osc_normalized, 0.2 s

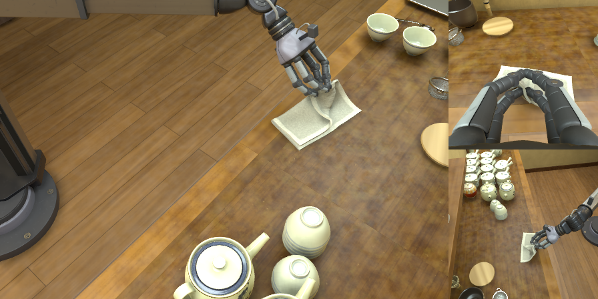R 299 1155 76, 57 54 -61, 69 -73 0, 0, tips 18 -3 147, 18 6 149, -18 9 149, -18 -7 147. Camera 1017 854 791, -61 6 -79, 9 100 1

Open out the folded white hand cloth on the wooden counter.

[-0.022, -0.007, -0.096, -0.085, 0.108, -0.152, 1.00, 0.000, 0.000, 0.000, 0.000, 0.000, 0.000, 0.000, 0.000, 0.000, 0.000, 0.000, 0.000]
